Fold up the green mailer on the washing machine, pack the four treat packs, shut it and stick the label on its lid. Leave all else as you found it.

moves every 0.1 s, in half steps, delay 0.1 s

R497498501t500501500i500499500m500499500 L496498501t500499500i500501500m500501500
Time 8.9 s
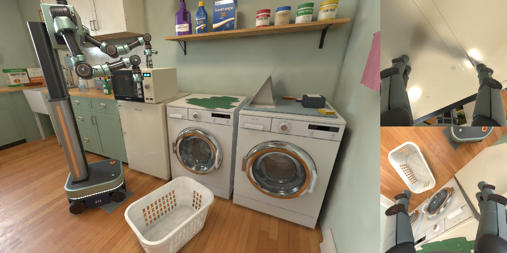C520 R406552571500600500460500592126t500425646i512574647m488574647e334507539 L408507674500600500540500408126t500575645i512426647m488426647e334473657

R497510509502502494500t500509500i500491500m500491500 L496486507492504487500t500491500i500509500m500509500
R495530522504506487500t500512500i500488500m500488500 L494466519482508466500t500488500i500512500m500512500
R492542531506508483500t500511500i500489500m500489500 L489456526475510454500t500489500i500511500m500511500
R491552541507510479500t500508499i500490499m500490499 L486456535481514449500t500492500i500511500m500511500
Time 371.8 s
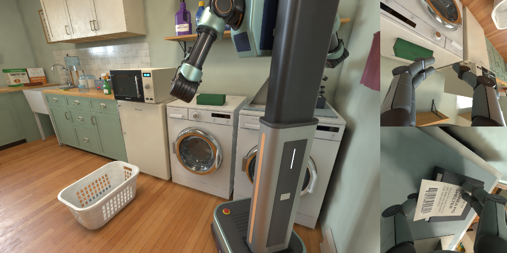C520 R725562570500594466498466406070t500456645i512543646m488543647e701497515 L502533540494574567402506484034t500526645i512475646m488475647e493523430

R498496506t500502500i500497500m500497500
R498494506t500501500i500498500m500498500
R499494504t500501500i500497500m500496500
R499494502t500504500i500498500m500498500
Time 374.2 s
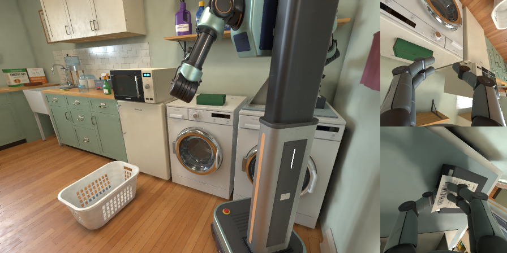C520 R725558577499594465498465406012t500485645i512515647m488513647e696495524 L502533541494574567402507483034t500526645i512475646m488475647e493523430

R499496504t500504500i500500499m500495500
Rt500504500m500495500
Rt500501500m500499500
Rt500503498i500496499m500496498
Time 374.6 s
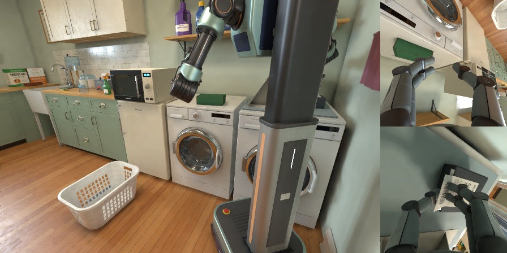C520 R725558578499594465498465406007t500489645i512516647m488510647e695495525 L502533541494574567402507483034t500526645i512475646m488475647e493523430

Rt500504498i500495499m500495498
Rm500495498
Ri500496499
hold
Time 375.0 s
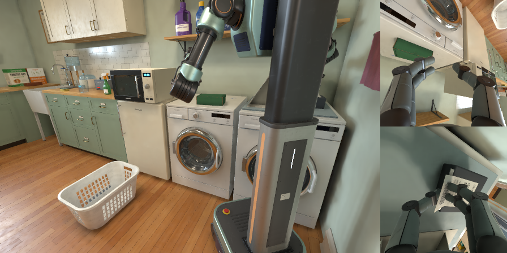C520 R725558578499594465498465406005t500490644i512515647m488509647e695495525 L502533541494574567402507483034t500526645i512475646m488475647e493523430

Rt500503498i500495498
Rt500504498i500494498m500494497
Rt500505498
Rt500505498i500493498m500493497
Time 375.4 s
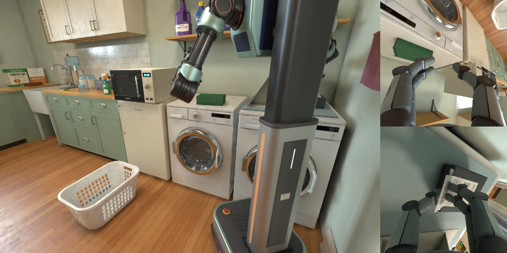C520 R725558578499594465498465406003t500491644i512515646m488509647e695495525 L502533541494574567402507483034t500526645i512475646m488475647e493523430

Rt500506497m500493497
R500500500t500506497i500492497m500492497
hold
hold
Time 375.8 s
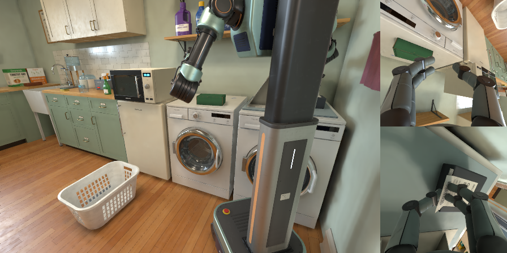C520 R725558578499594465498465406002t500492643i512515646m488509646e695495525 L502533541494574567402507483034t500526645i512475646m488475647e493523430

hold
hold
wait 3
R498488499505500504500
R497474497508500509500
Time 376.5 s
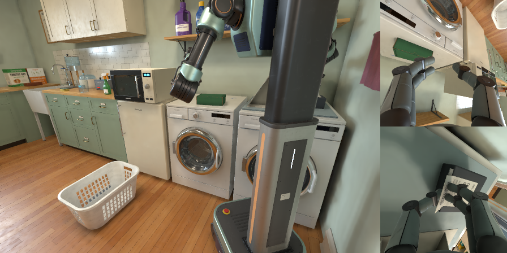C520 R725557577499594465498465406001t500493643i512515646m488508646e695495525 L502533541494574567402507483034t500526645i512475646m488475647e494523430

R496460494513498513500t500505498
R493448496515498518500
R489428494516494527500t500503499i500497499m500496498
R485416499519490532500t500504498
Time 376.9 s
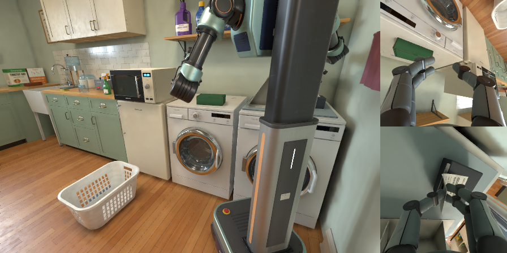C520 R723549578488596474503474403000t500494642i512511645m488505645e702492518 L502533541494574567402507483034t500526645i512475646m488475647e493523430

R484412503520486534500
R484418505519486532500t500505498i500496499m500495498
R490448505512492521500
Rt500503500i500497500m500496499
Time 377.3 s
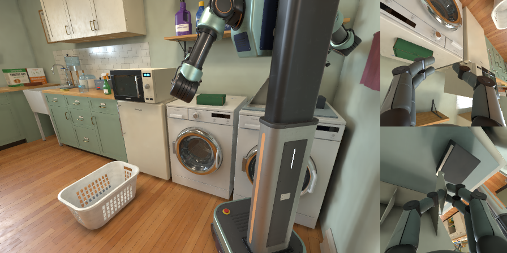C520 R720531579469594485517490402000t500495642i512511645m488505645e711482513 L502533541494574567402506483034t500526645i512475646m488475647e493523430

Rt500502500i500498500m500497499
R499498497
Rt500503499i500497499m500496499
hold
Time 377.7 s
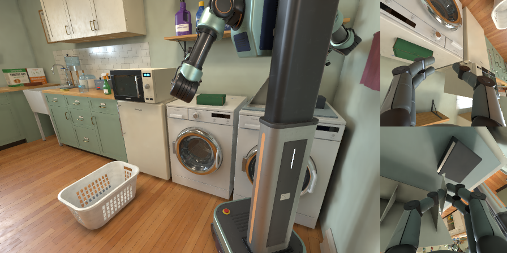C520 R720530579467593486517491402000t500494643i512511646m488506646e711481513 L502533541494574567402506483034t500526645i512475646m488475647e493523430

hold
R497498497t500504499i500496499
Rm500495498
hold
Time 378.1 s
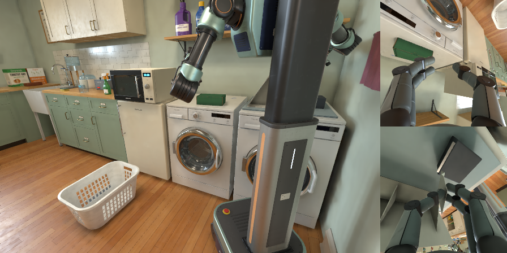C520 R719531579467593486517491402000t500494644i512511646m488506646e711481513 L502533541494574567402506483034t500526645i512475646m488475647e493523430

hold
R490498511507486479500
R480498527512470458500
R473494537517464449500
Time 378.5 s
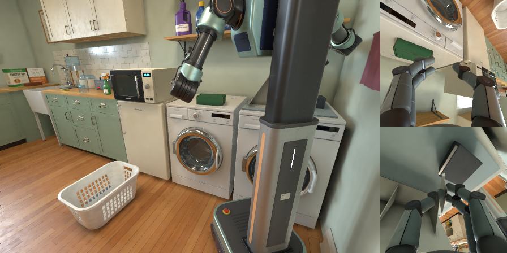C520 R719531581478597487523492403000t500495644i512511646m488506646e711482513 L502533541494574567402506483034t500526645i512475646m488475647e493523430

R472488541521464450500
R472482541523464451500
R470476540526466454500t500505498i500495499m500494498
R465466543530468453500
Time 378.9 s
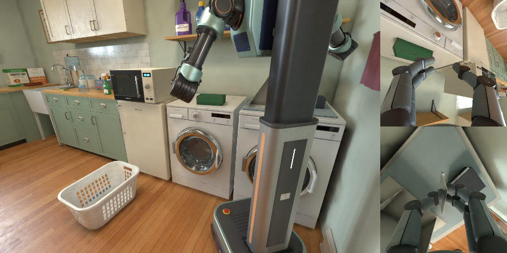C520 R714528591517599501546493411000t500495644i512511646m488506646e708488513 L502533541494574567402506483034t500526645i512475646m488475647e494523430

R460456544532468454500
R456448538533468458500
R450440536535466457500
R448434529537468458500
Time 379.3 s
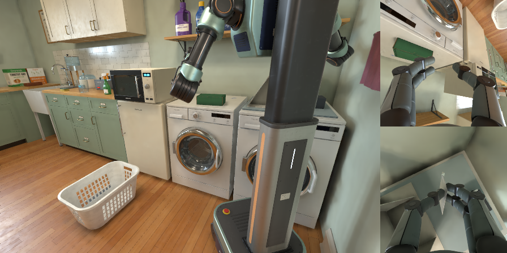C520 R705518601544584532565495424000t500494644i512511647m488505647e704495512 L502533541494574567402506483034t500526645i512475646m488475647e494523430

R448426523537470458500
R447416514538472456500
R446410505537474453500t500506497i500496498
R449408494535476451500t500507496i500495497m500493497
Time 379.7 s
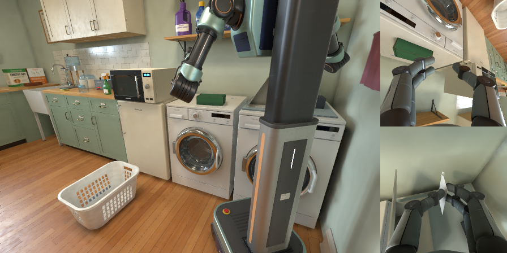C520 R694501607556554563578491438000t500494644i512511647m488505647e699504509 L502533541494574567402507483034t500526645i512475646m488475647e494523430

R453406482532480447500t500508496i500494497
R462414475528486448500
R472428472521492454500t500508496m500492496
R485458482512496470500
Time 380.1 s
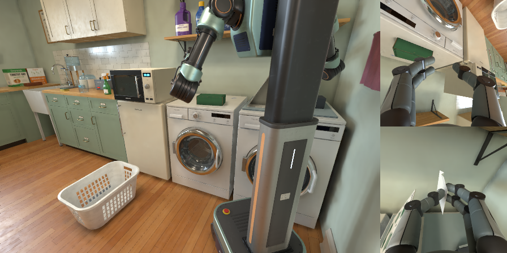C520 R685481604560516579579473445000t500495644i512511646m488505647e692513505 L502533541494574567402507483034t500526645i512475646m488475647e493523430

R496486492
R501498498t500507497i500495498m500494497
Rt500505498i500496499m500495498
hold
